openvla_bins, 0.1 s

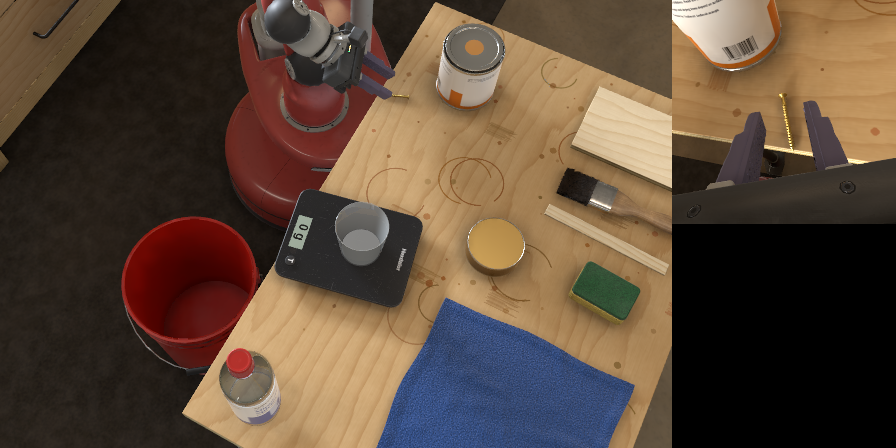R 89 -255 1475, 76 37 53, -16 90 -41, 34. Camera 1274, -1 -42 -91

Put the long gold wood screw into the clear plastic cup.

130 130 132 128 128 128 79
